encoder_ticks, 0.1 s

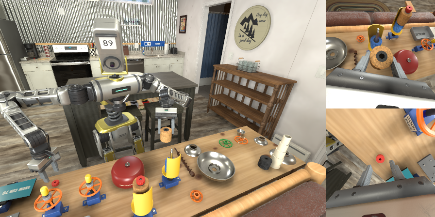R joints 86 112 -108 129 -103 73 -27, 223 -435 75, 0 0 -100, 72 -69 0, 50. L joints 56 40 -49 129 -128 81 34, 450 71 237, 56 -43 -71, -61 -79 0, 55. Torso joints 441. Base. Camera 933 -339 685, -70 56 -45, 62 79 2
3030,3319,819,3516,878,2874,1740,50,2680,2507,1490,3510,596,2973,2430,55,441,0,0,2048

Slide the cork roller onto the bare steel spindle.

3030,3319,819,3516,878,2874,1740,50,2756,2456,1500,3483,603,3060,2493,45,441,0,0,2048
